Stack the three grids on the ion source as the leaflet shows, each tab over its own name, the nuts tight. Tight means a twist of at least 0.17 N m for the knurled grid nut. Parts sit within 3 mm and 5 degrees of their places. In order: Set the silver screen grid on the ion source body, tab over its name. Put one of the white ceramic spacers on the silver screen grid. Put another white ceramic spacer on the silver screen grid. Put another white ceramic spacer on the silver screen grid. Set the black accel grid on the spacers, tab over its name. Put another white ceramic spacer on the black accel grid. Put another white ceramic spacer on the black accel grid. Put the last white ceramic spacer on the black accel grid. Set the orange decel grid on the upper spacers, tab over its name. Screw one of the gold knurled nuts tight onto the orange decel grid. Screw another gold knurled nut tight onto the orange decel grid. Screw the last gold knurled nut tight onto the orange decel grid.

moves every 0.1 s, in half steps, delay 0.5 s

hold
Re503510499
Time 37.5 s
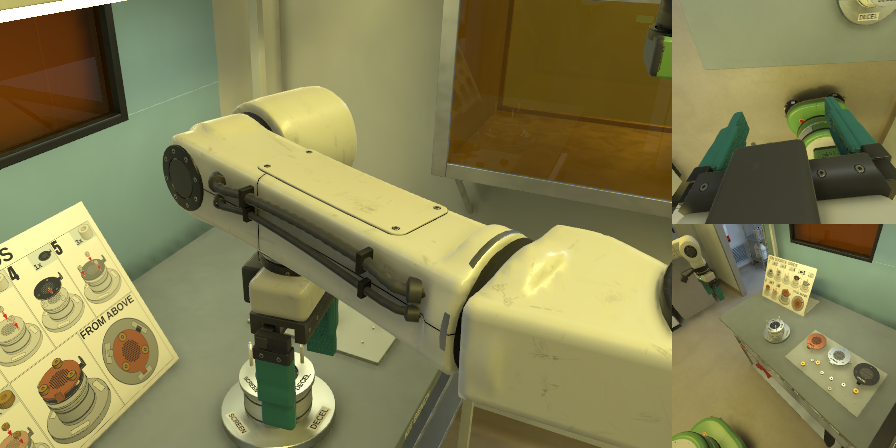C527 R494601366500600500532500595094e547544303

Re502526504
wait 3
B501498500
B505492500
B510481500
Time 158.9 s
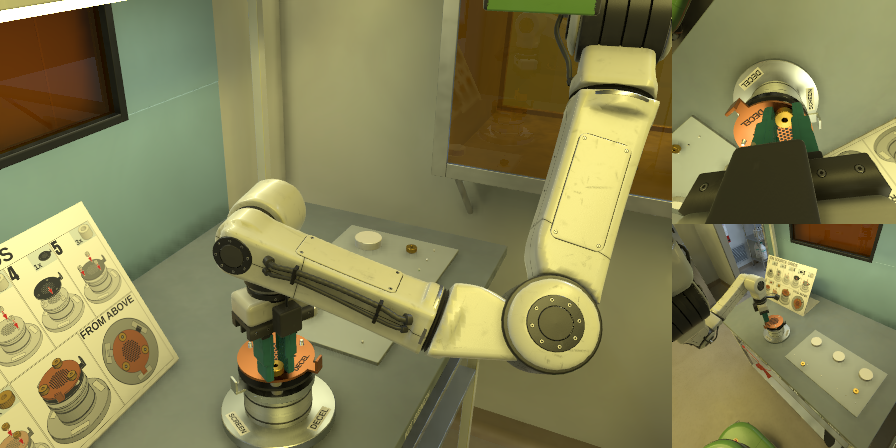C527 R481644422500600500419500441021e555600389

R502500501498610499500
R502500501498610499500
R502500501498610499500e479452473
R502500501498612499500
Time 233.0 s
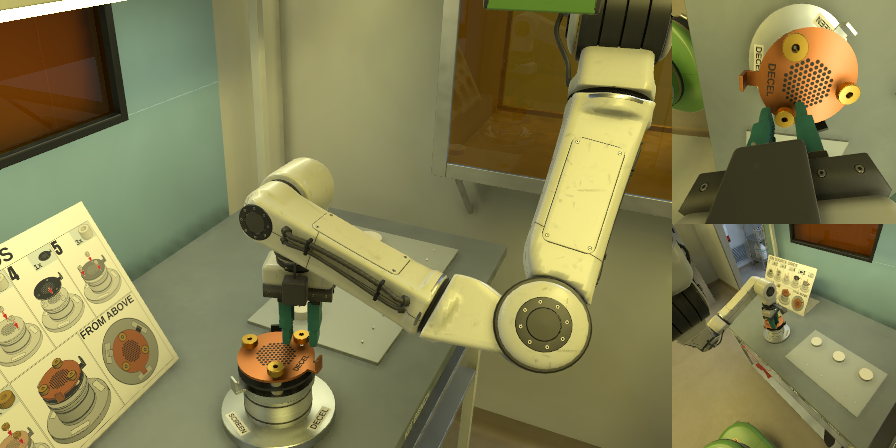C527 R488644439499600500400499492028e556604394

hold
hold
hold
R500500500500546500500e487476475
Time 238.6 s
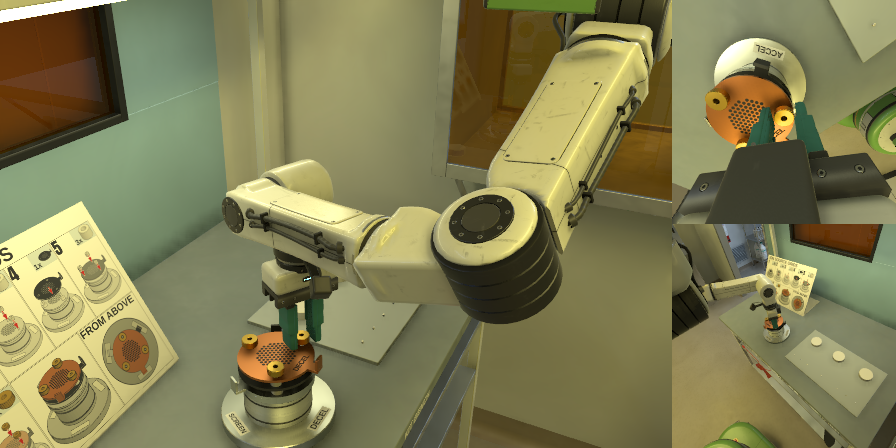C527 R488644439500600500573500569028e538574374

R500500500500396500500
R500500500500396500500
R500500500500396500500e526546533
R500498500499394502500e518530523
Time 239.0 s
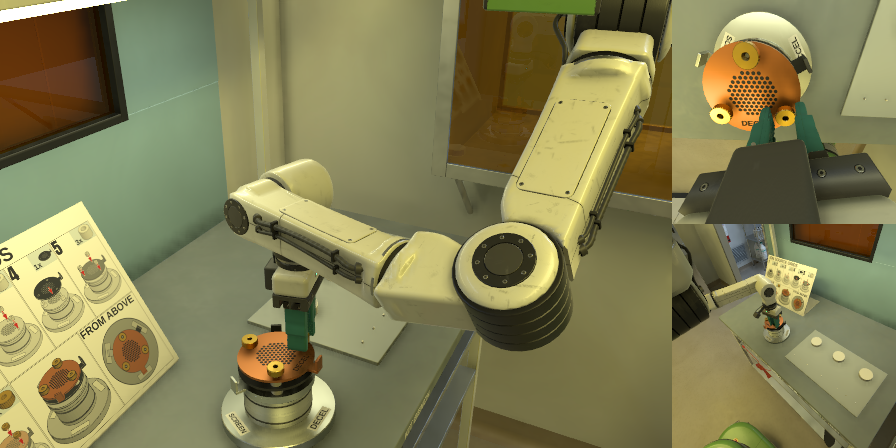C527 R488644439500600500503500600028e544584378

R500498500499402502490e511520516
R502500501500438500500
hold
R500500500500496500500
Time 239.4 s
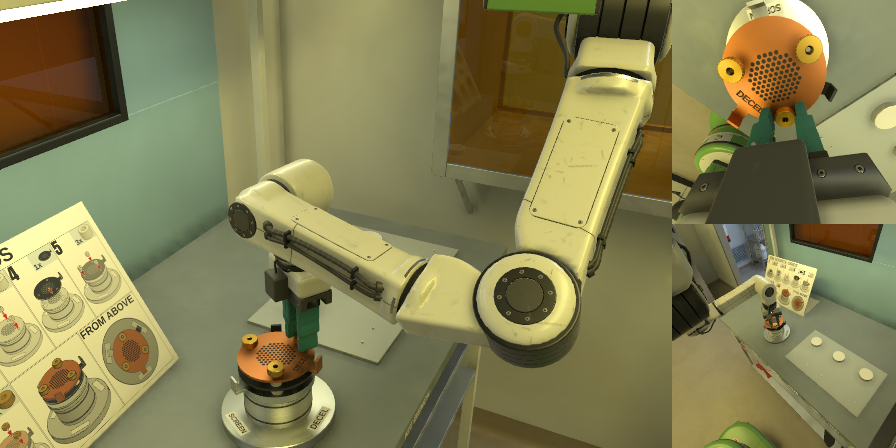C527 R488644439500600500432500573028e551595385

hold
hold
hold
hold
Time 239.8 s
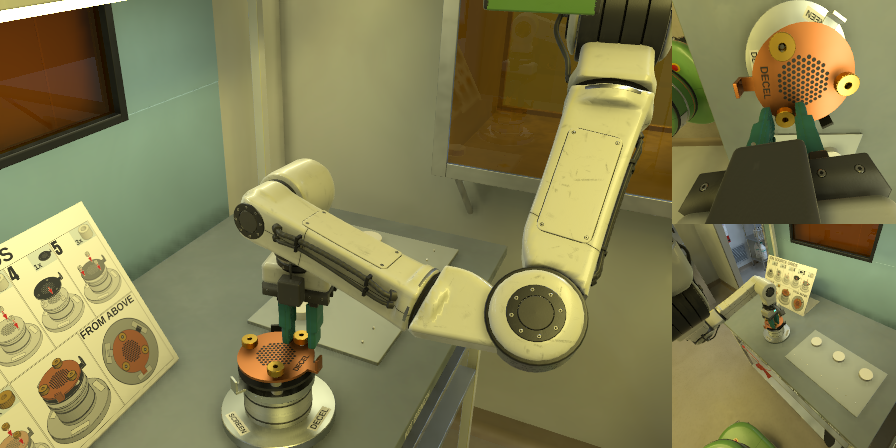C527 R488644439500600500403500524022e552598388

R502500501500544500500e487476480
R502500501500590500500
R502500501498606499500
R502500501498608499500e469446466
R503500499498608499500
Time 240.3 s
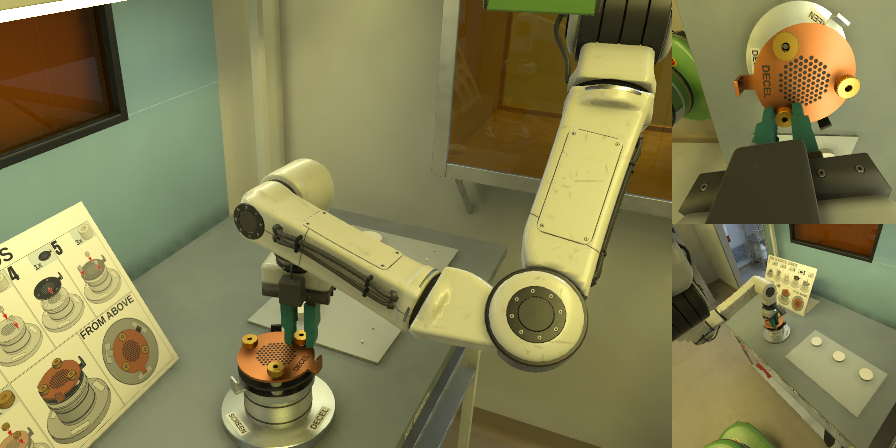C527 R488644439500600500403500524021e552598388

R503500499498608499500
R503500499498608499500
R503500499498608499500e466446479
R503500499498608499500
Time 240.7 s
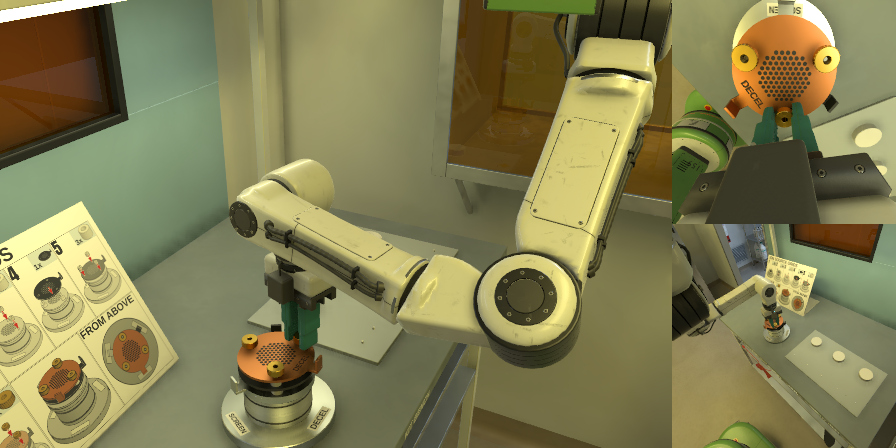C527 R488644439499600500442500582021e547588381

R504500498498608499500
R504500498498608499500
R504500498498608499500
R502500497498606499500e470450495
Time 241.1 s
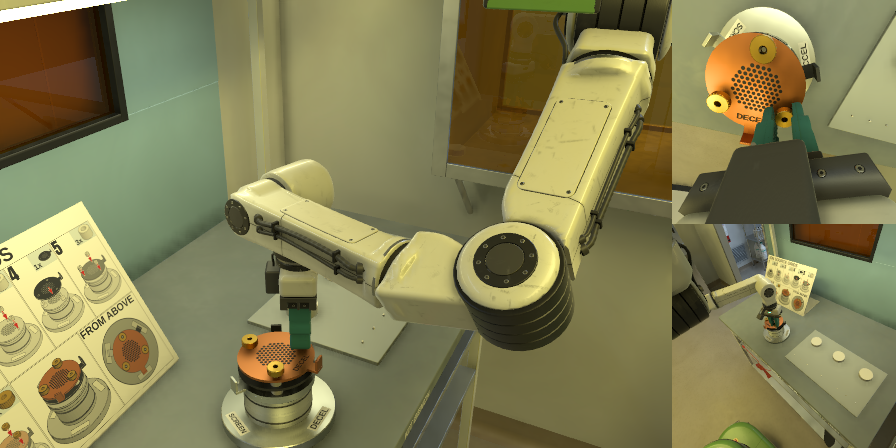C527 R488644440499600500518500598021e541577376

R502500497497606501500
R502500497497608501500
R502500497497608501500
R502500497497608501500
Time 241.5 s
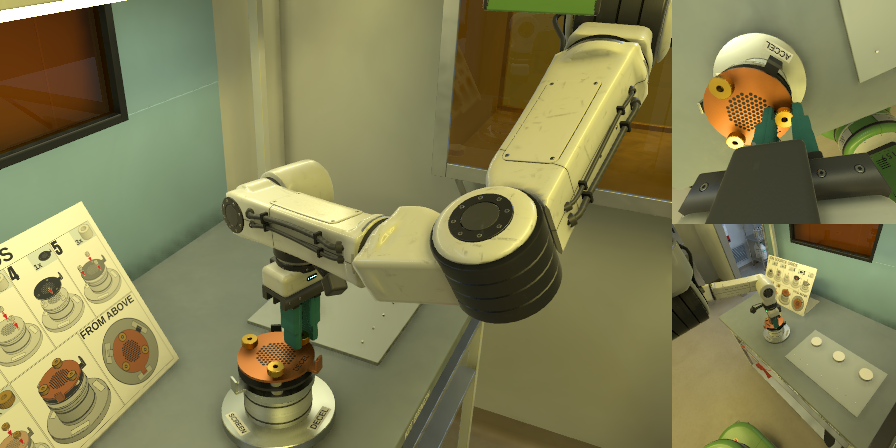C527 R488644440500600501583500556021e535568373

R502500497497608501500e472456506
R499500497497608501500
R499500497498608499500
R499500497498608499500
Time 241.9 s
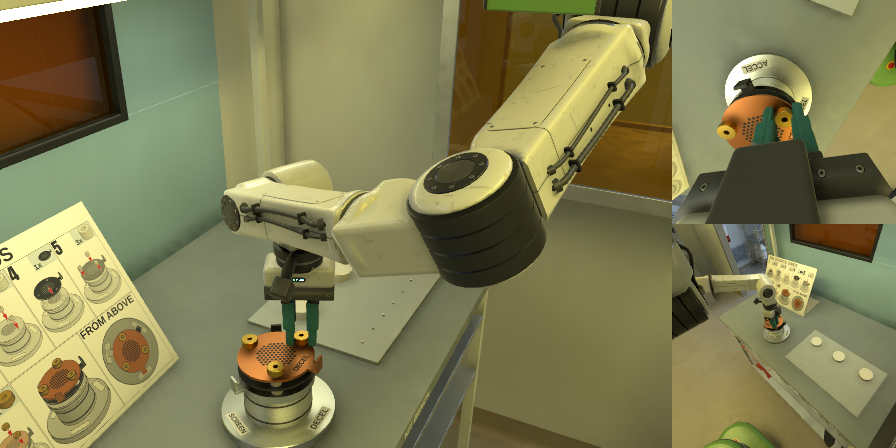C527 R488644440499600500598501480021e530559373

R499500497497608501500
R499500497497608501500
R499500497499600502510e496492502
R498500499500564500507
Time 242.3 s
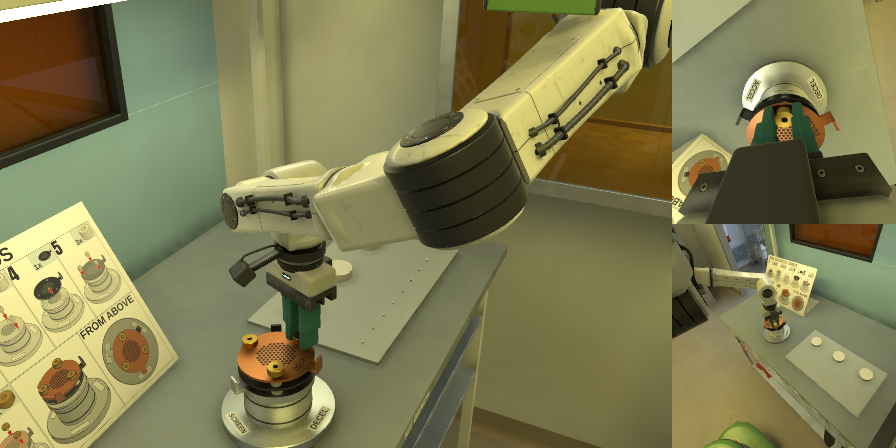C527 R488644440500600500554500416021e525551374

Re503506499
R500500500499506502500
hold
R500500500500500500500
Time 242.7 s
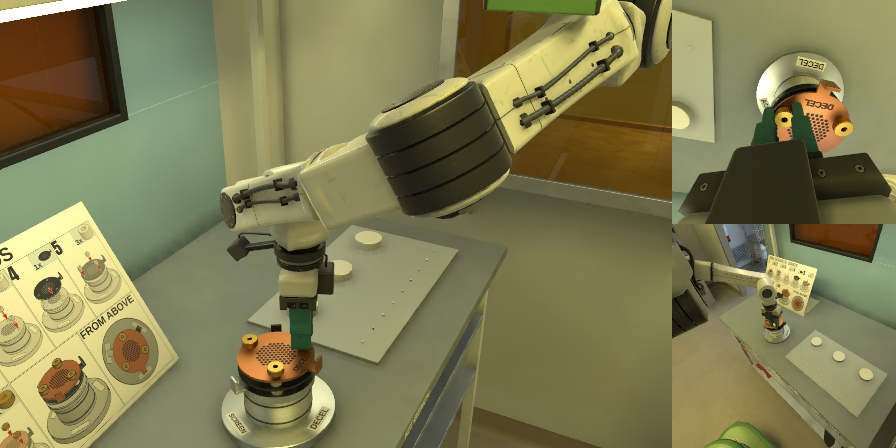C527 R488644439499600500479500402021e522546375

hold
hold
hold
R502498501500456500500
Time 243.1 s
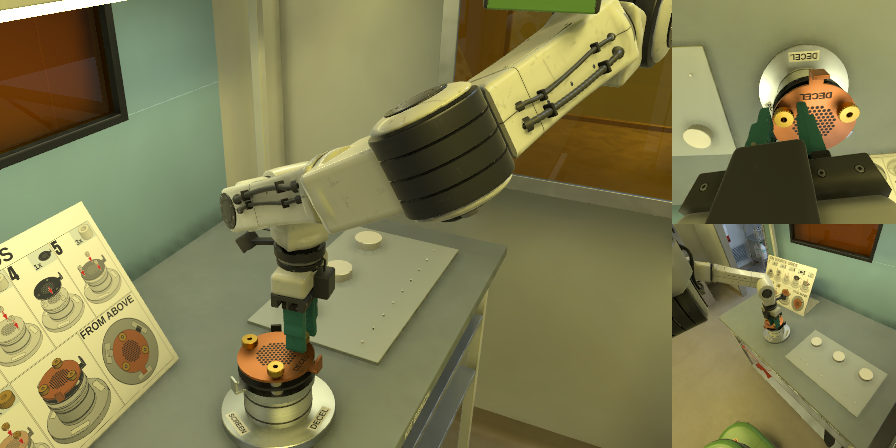C527 R488644439499600500468499405028e523547375

R502498501500414500500
R500500500500396500500
R500500500500396500500
R501500498500396500500
R501500498500396500500
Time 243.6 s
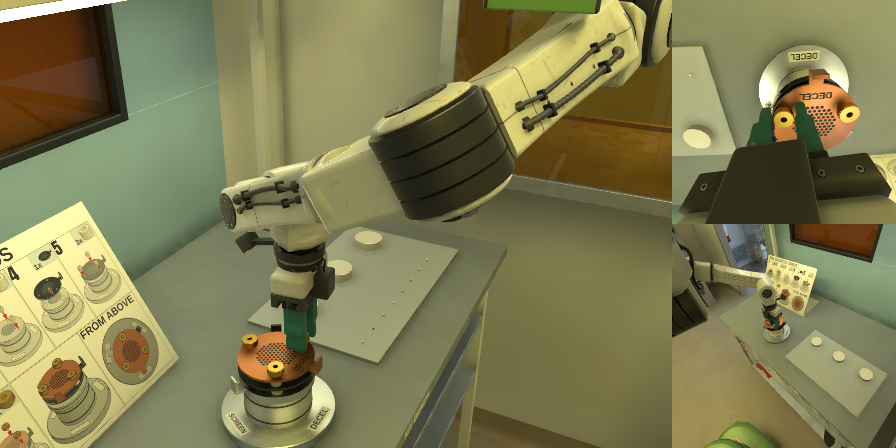C527 R488644439499600500472500404028e523548374

R500498500500394500500e518532497
R499498502499394502500
R502500501500396500500
R500500500502396501500
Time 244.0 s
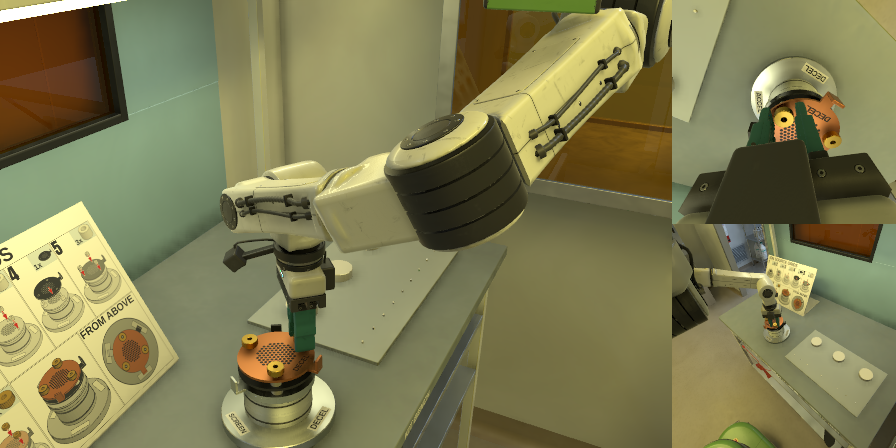C527 R488644439500600500547500411028e528556373

R500500500500396500500
R500500500500396500500
R500500500500396500500e524540508
R500498500500394500500
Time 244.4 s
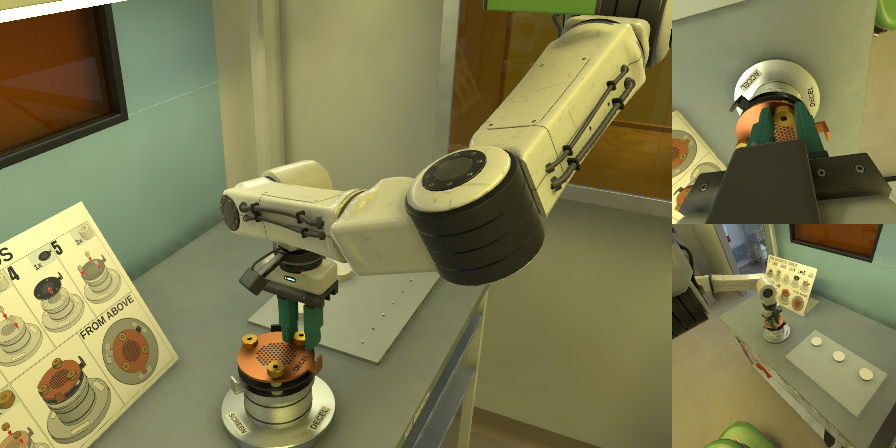C527 R488644439500600499596500471028e533564373

R500498500500394500500
R502500501500396500500
R500500500500396500500
R500500500500396500500e527544521
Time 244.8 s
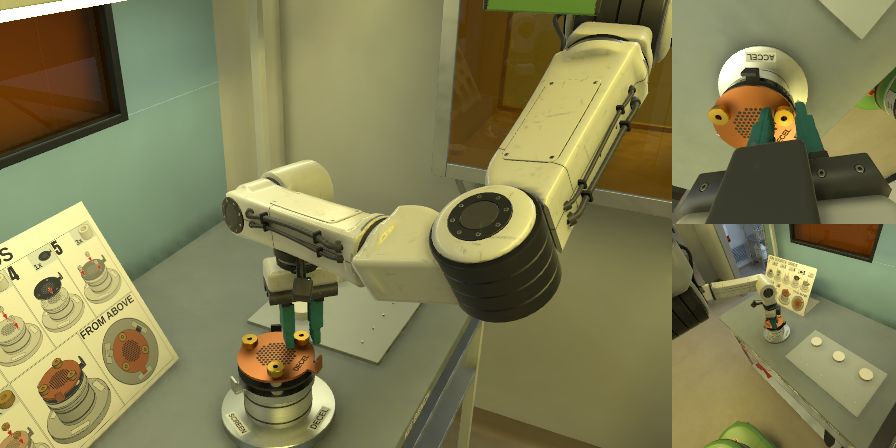C527 R488644439500600500589500546028e538573374

R500500500500396500500
R500498500499396502500
R502500501499396502500
R500500500500396500500e523542531
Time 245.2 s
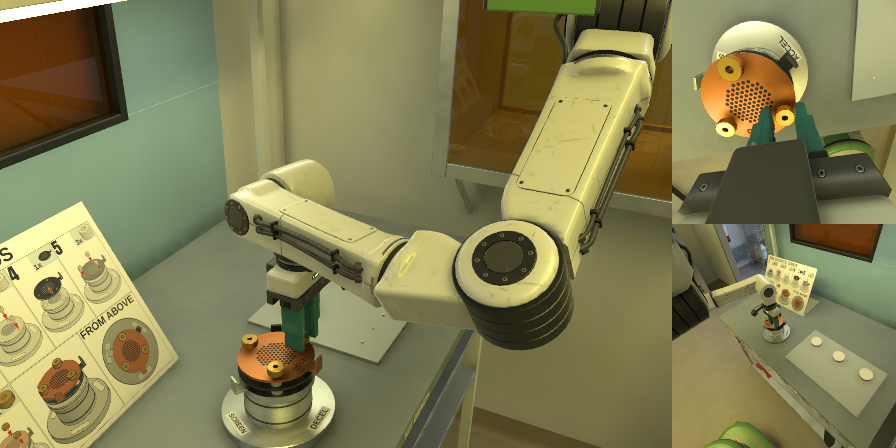C527 R488644439500600500530500596028e544584378

R500500500500396500500e508518514
R500500500500402500490e500500500
R500498500500438500500
R500498500500476500500
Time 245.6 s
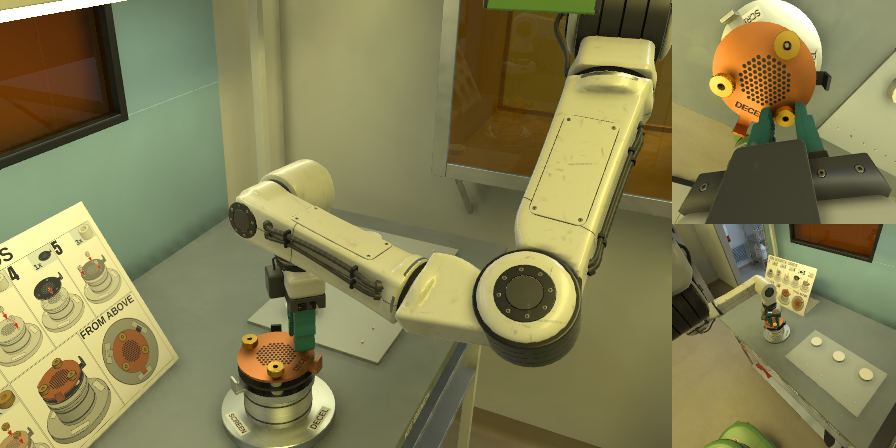C527 R488644439499600500454500589028e551594385

hold
hold
hold
R502500501
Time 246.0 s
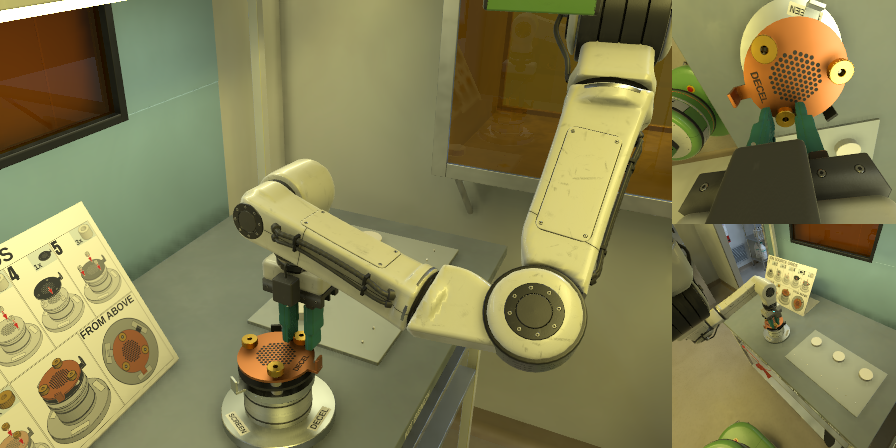C527 R488644439500600500407500536028e552597387

hold
hold
R502500501500544500500e488476478
R502500501500588500500
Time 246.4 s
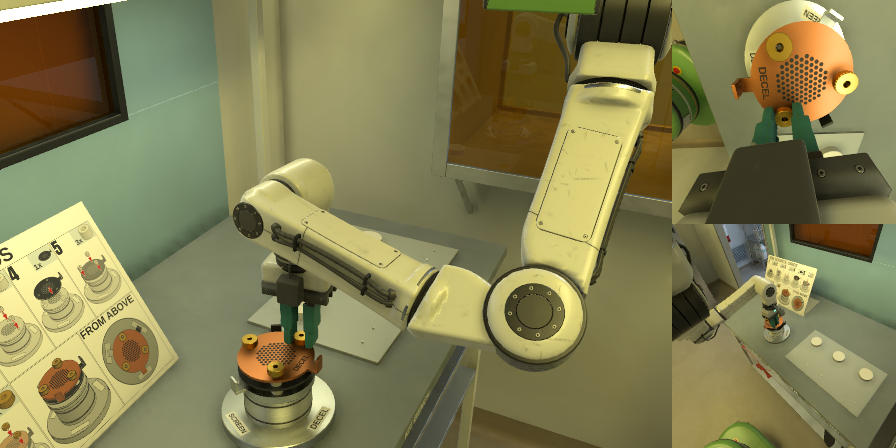C527 R488644439499600500405500531021e552597387

R503500499498604499500
R503500499498606499500e471448467
R503500499498608499500
R503500499498606499500
R503500499498606499500e469446478
R504500498498606499500
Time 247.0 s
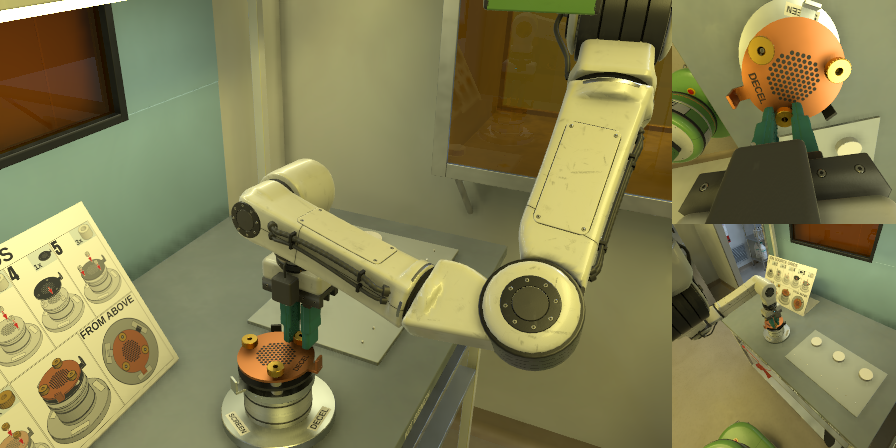C527 R488644439499600500425499566021e548590382

R504500498497606498500
R504500498497606498500
R504500498498608499500
R504500498498608499500e470450491
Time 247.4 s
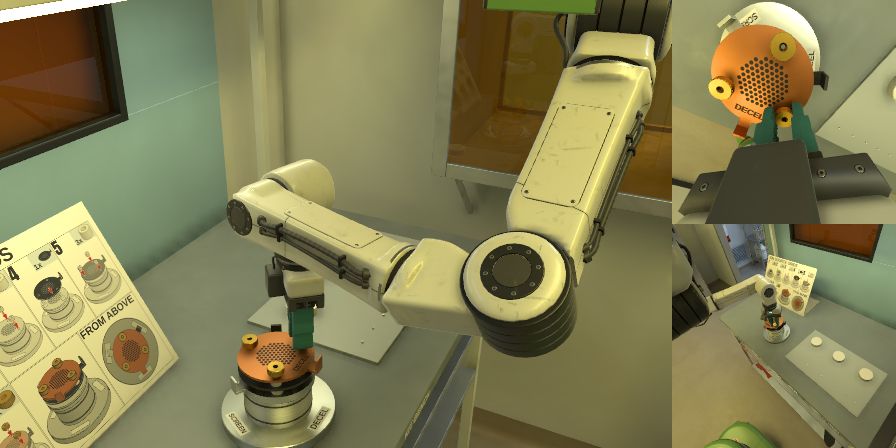C527 R488644439499600500494499600021e542579376

R504500498497606501500
R502500497497606501500
R502500497498606499500
R502500497497606498500
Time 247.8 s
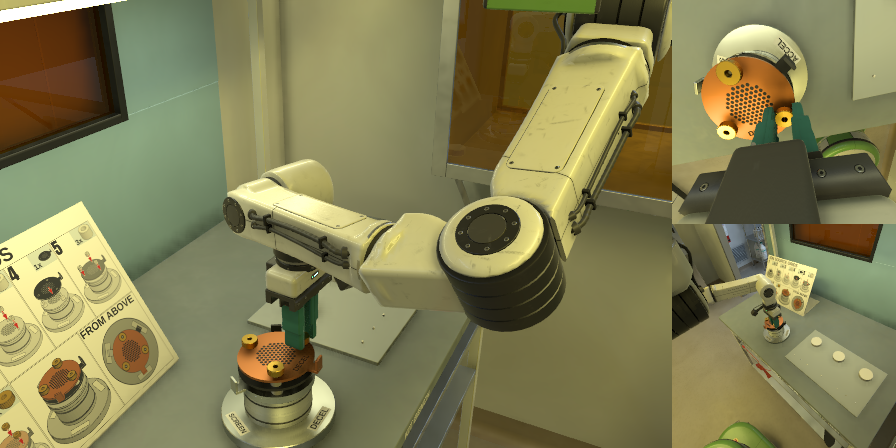C527 R488644440499600500566500575021e536570374

R502500497497606501500e473456505
R502500497497606501500
R500500496497606501500
R500500496498606499500
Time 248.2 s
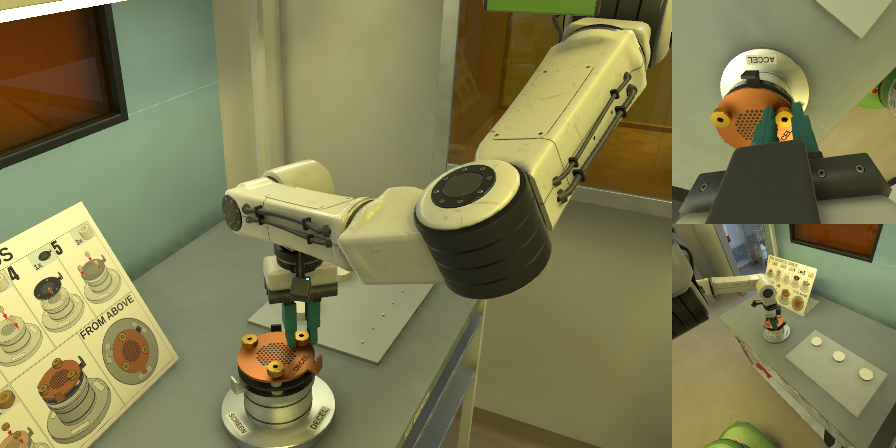C527 R488644440499600501600501506021e531561373

R499500497498606499500
R499500497497606501500e477462509
R499500497497608501500
R499500497498600499510e495496504
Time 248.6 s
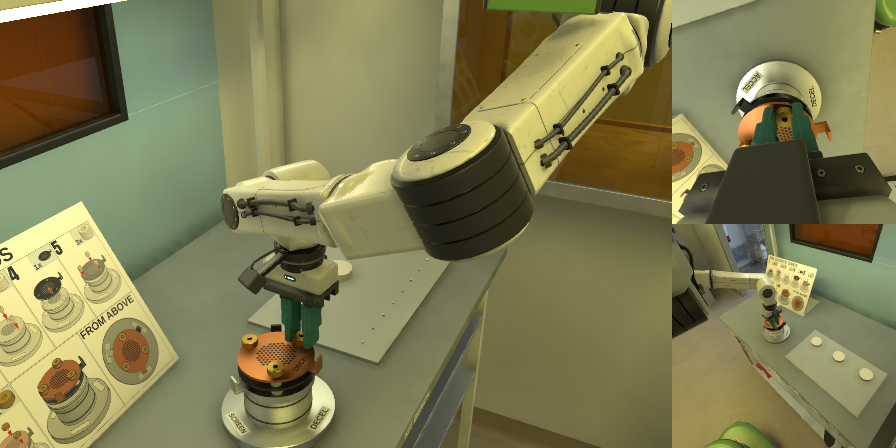C527 R488644440499600500575500434021e526552374

R499500497500564500507
hold
R500500500499504502500
hold
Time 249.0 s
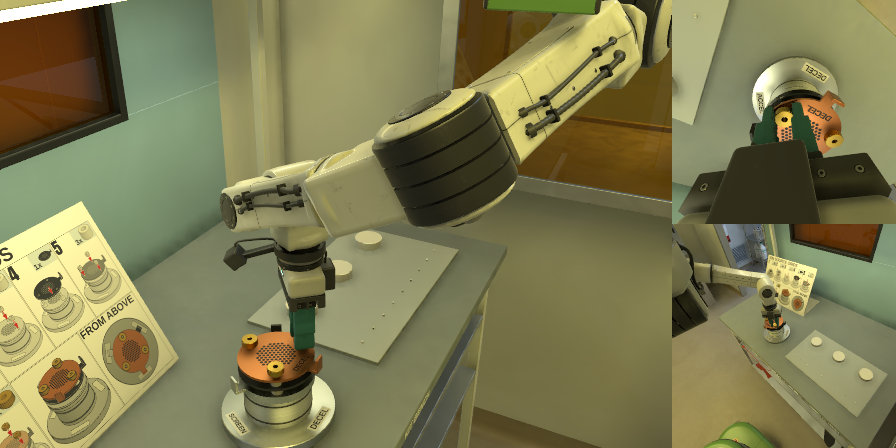C527 R488644439499600500506500400021e522545375

hold
R500500500
hold
hold
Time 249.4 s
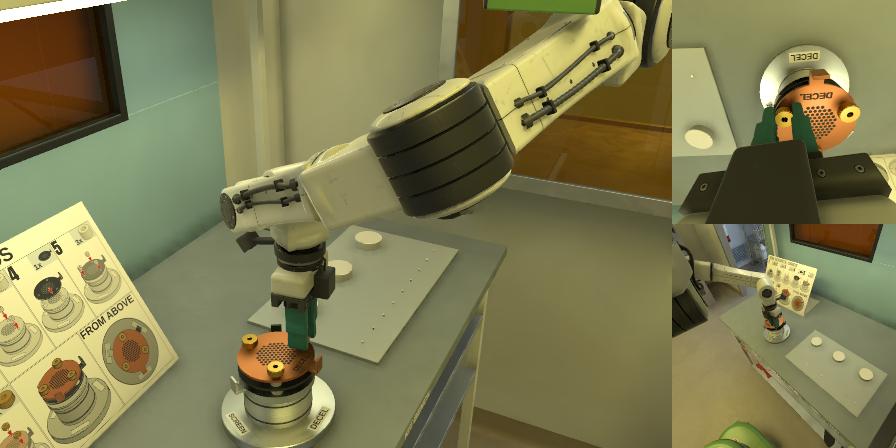C527 R488644439500600500468500405025e522546375

R500500500500456500500
R500498500500414500500
R501498498500396500500
R500500500502396501500
R500500500502396501500
R502500501500396500500
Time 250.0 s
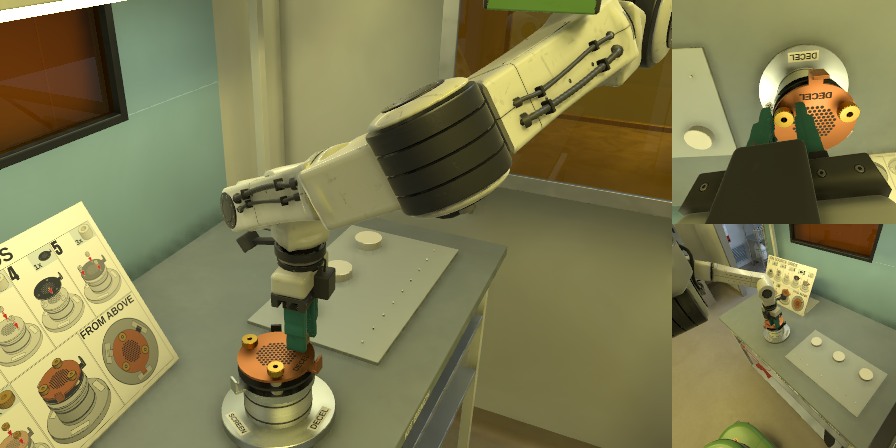C527 R488644439499600499471499404028e523547375

R502500501500394500500
R500500500500394500500
R500500500500396500500
R500500500499396502500e523538500
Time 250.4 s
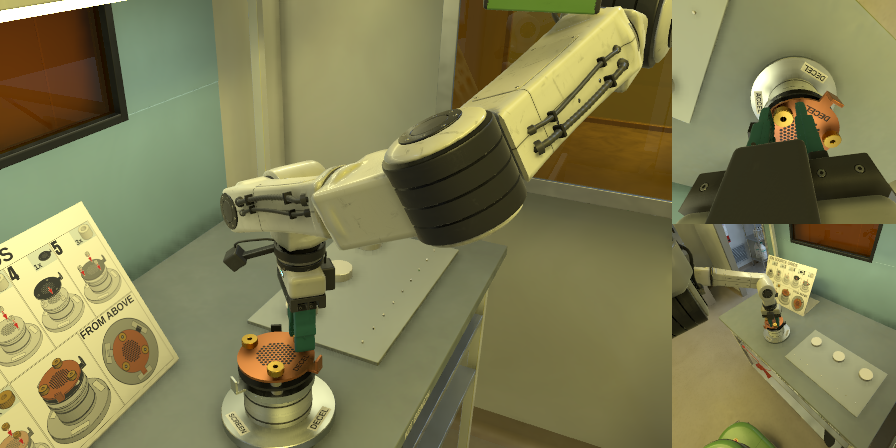C527 R488644439499600500546500411028e528555373

R500498500501396503500
R500498500502396501500
R500500500500396500500e522542509
R500500500500394500500
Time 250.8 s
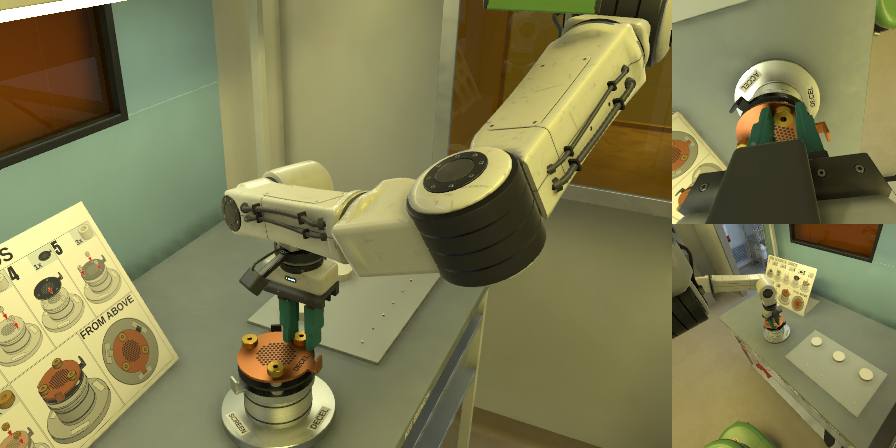C527 R488644439500600500595500470028e533564373

R500500500500394500500
R500500500500396500500
R500500500500396500500e526544519
R502500501502396501500
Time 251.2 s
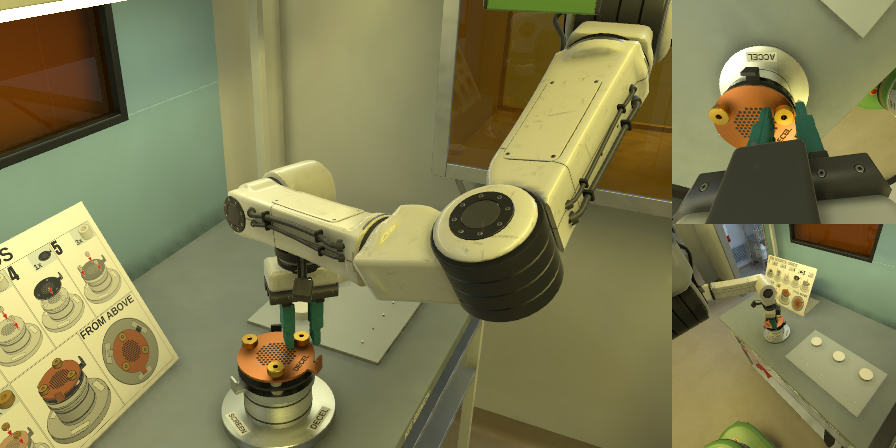C527 R488644439499600500589501545028e538573374

R500500500502396501500
R500500500500396500500
R500500500500396500500e524546534
R502500501500396500500e521540530
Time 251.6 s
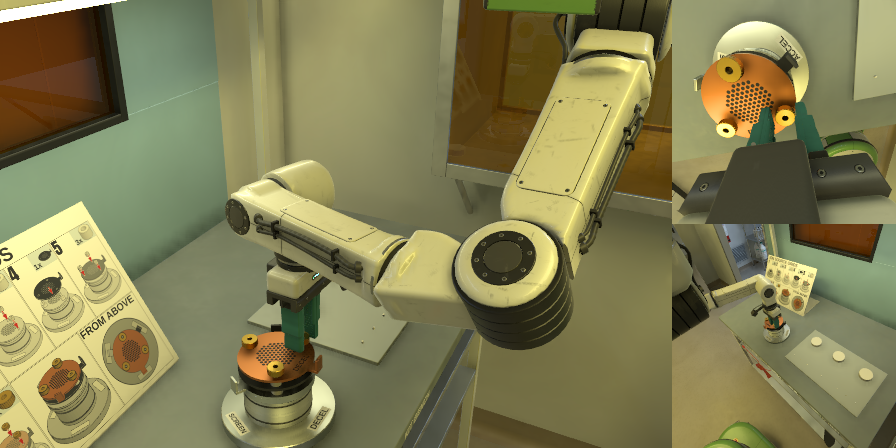C527 R488644439500600499531501595028e544583378

R502500501500396500500e511520516
R500498500500402500490e501502503
R498498499499438502500
R500500500499476502500
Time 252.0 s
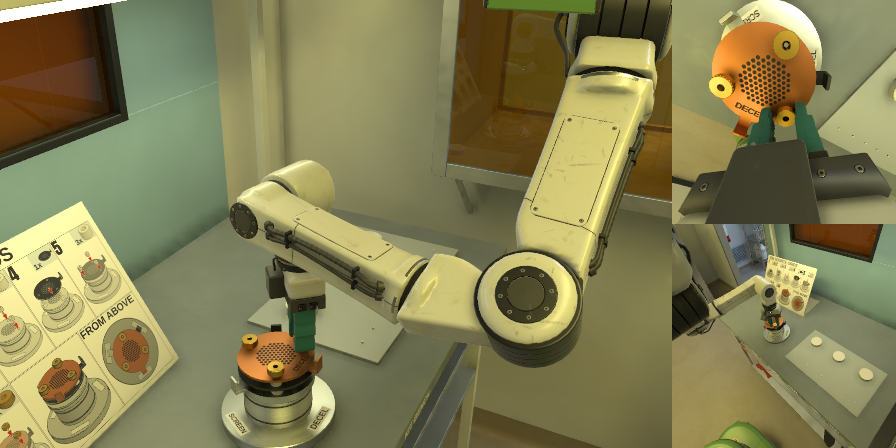C527 R488644439500600500455500589028e551594385

hold
hold
hold
hold
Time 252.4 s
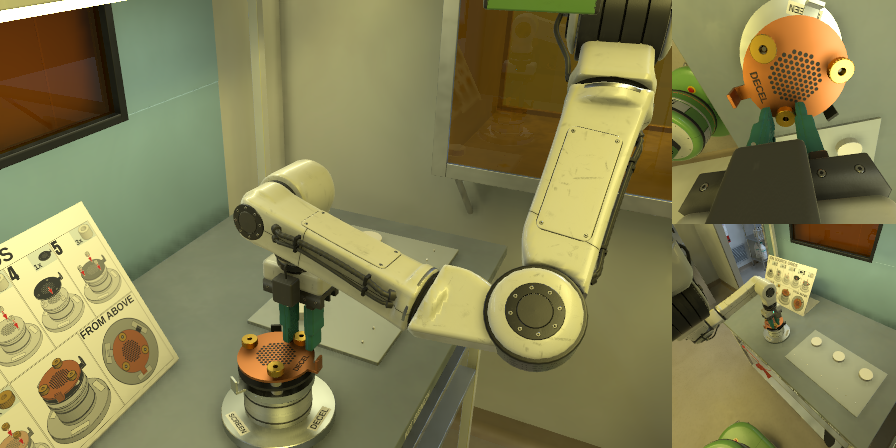C527 R488644439500600500407500537028e552597387

hold
R502500501501544498500e485474479
R502500501499588497500
R503500499498606499500
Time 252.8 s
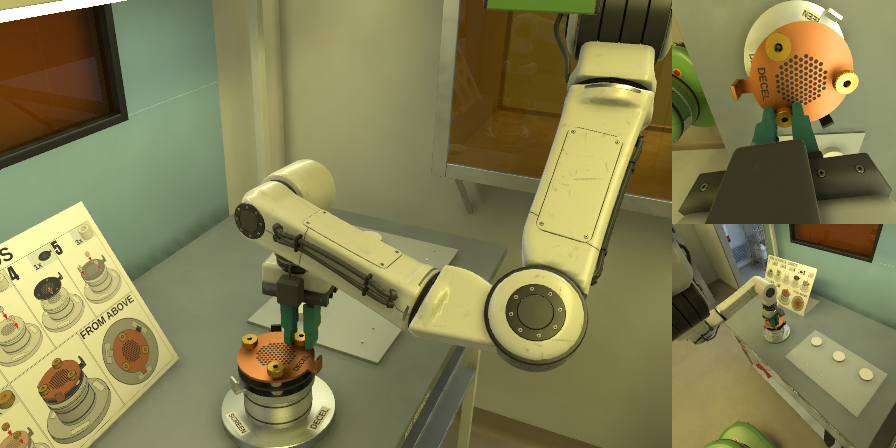C527 R488644439499600499405499532021e552597387

R503500499498606499500
R503500499498606499500e467446470
R503500499498606499500
R503500499497606498500
R504500498497606498500
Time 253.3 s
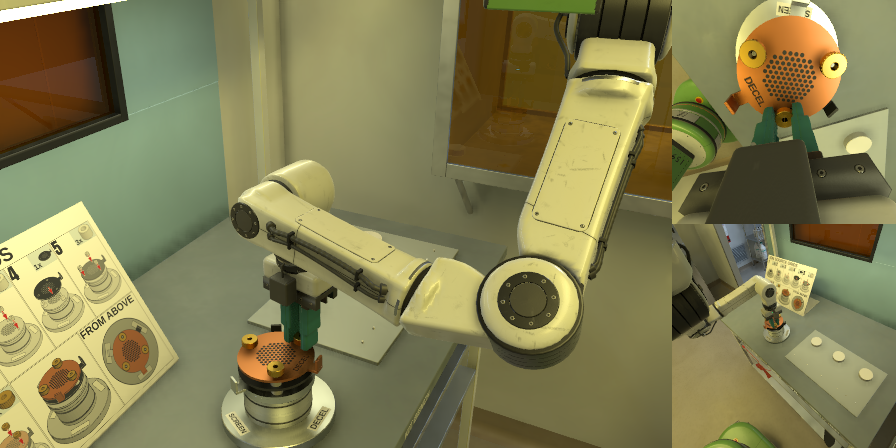C527 R488644439499600500433499574021e548590382

R504500498498608499500e469446485
R504500498498608499500
R504500498497606498500
R504500498496606500500
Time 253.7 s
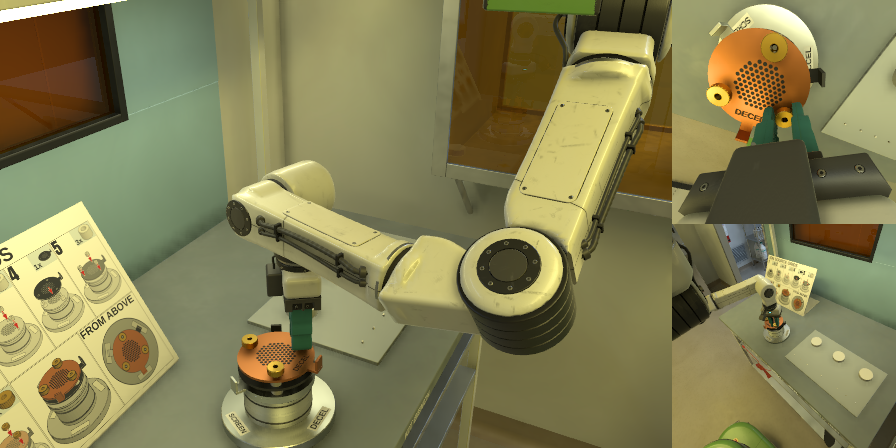C527 R488644439499600500504500600021e542580376

R502500497497606501500
R502500497498606499500
R502500497498606499500e472452499
R502500497497606501500
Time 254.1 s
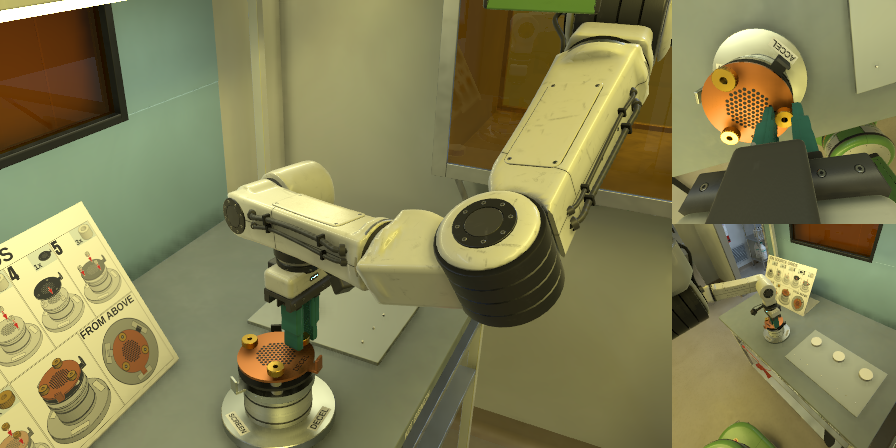C527 R488644440499600500574500567021e536569374

R502500497497606501500
R502500497496608500500
R500500496496608500500
R500500496498606499500
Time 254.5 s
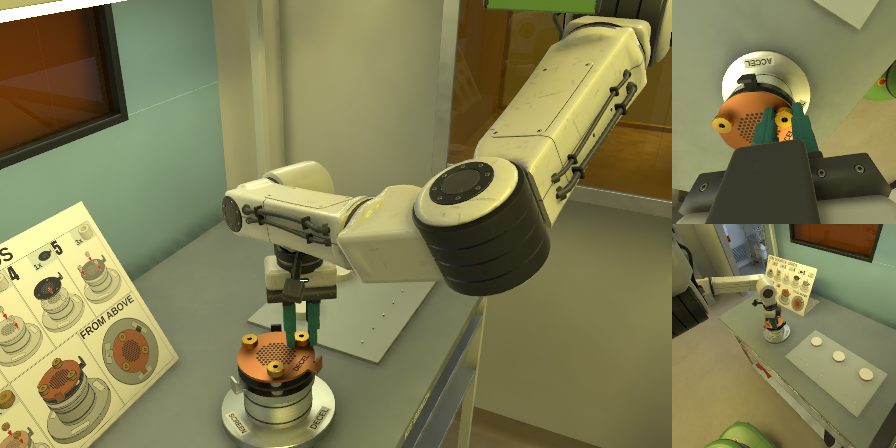C527 R488644440499600501600501496021e531560373

R499500497498606499500
R499500497498606499500e477464509
R499500497498606499500
R499500497497600501507e497496501
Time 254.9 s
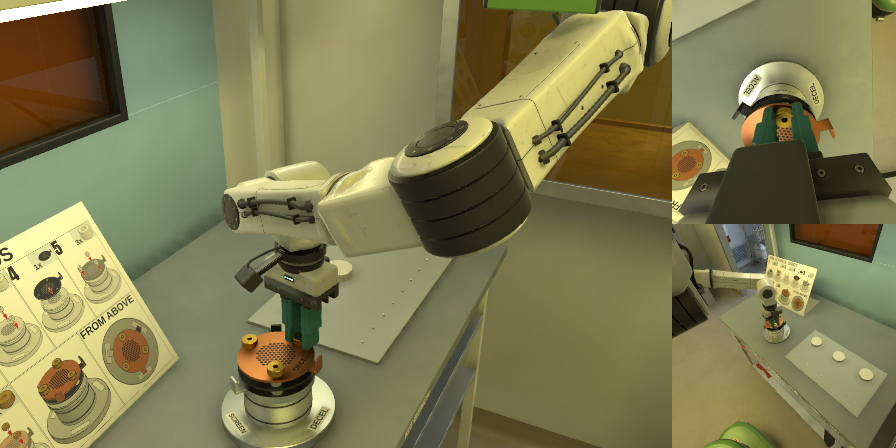C527 R488644440499600500567500426021e526552374

R499500497499564502500
R500500500500524500500
hold
R500500500500502500500
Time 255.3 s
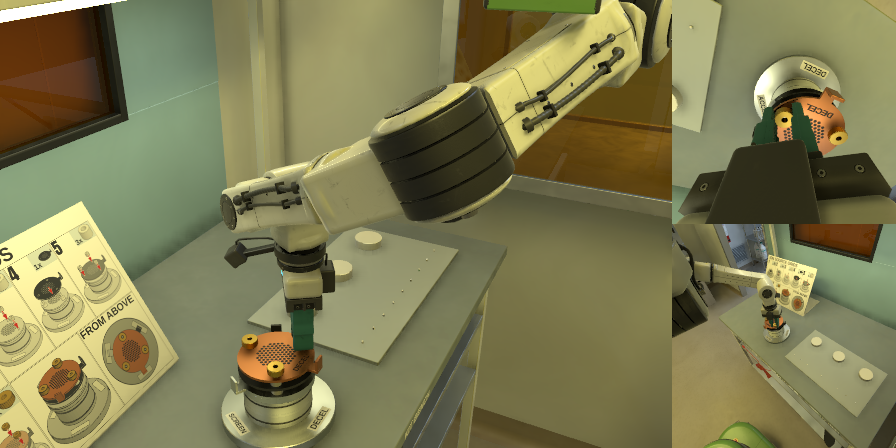C527 R489645439500600500496500400021e522546375

hold
hold
hold
hold
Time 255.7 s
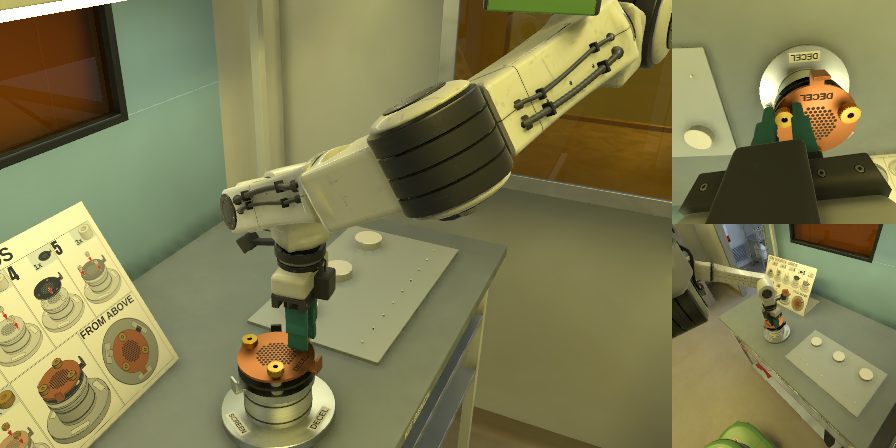C527 R488645439500600500468500405028e522547375

R500498500500456500500
R500498500500412500500
R501500498500396500500
R500500500500396500500
R500500500500396500500
R500500500500396500500
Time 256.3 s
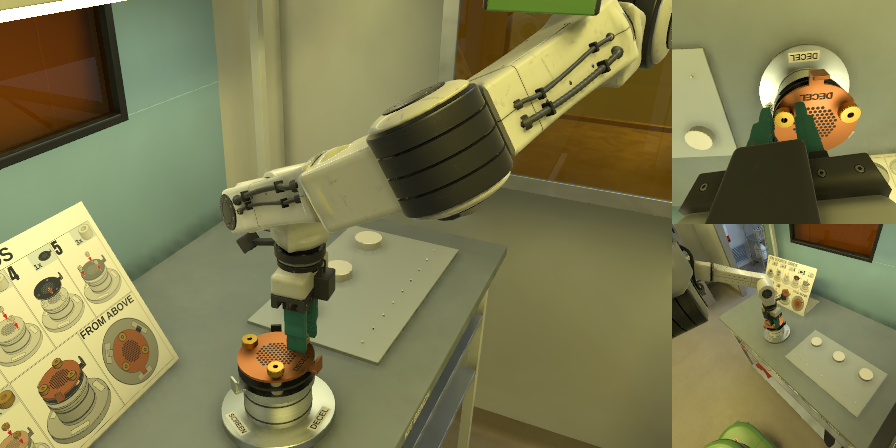C527 R488645439499600500471500404028e523548375

R500498500500396500500
R500498500500396500500e520532498
R500500500499396502500
R500500500499396502500
